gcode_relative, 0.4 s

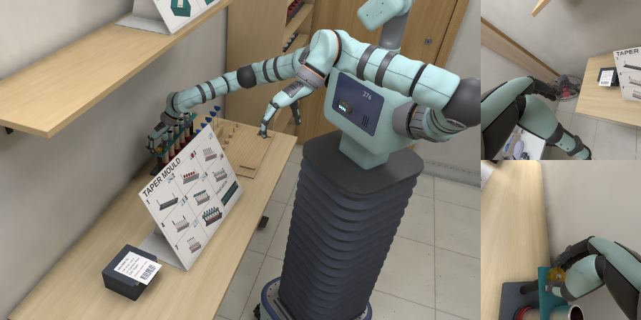R 533 -477 125, 0 0 -100, 100 1 0, 19, tips 13 22 104, 20 53 104, 6 55 105. L 439 115 551, 0 0 -100, -100 0 0, 81, tips 13 10 103, 18 -89 104, 3 -90 105. Base. Camera 949 743 1067, -43 -67 -61, -86 51 5

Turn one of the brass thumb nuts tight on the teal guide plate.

T1 G91 G1 X0.6 Y0.5 Z0.3 A0.2 B0.4 C-16.2 S4.3
T1 M100 (thumb) -1.9 -11.5 8.1
T1 M100 (index) 1.2 8.0 4.3
T1 M100 (middle) 0.6 6.5 4.2
T2 G91 G1 X0.0 Y0.4 Z0.0
